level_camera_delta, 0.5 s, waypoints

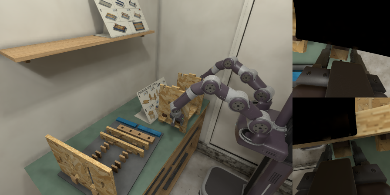R 466 771 1185, -27 89 -37, -79 1 62, 56. L 246 772 899, 25 90 37, 80 3 -60, 56. Base. Camera 1678, 0 52 85, 100 0 0

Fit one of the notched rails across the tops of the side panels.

R512475514500501500500 L489475484500499500500 B500500500
